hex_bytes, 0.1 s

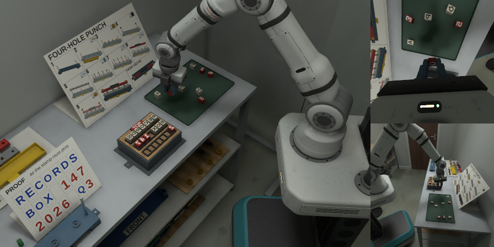R -46 1073 1098, 0 100 9, 92 3 -39, 21. Base. Camera 1948, 1 75 66, 100 -1 0

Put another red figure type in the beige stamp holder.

6AA8967D981883689DFFF800800800
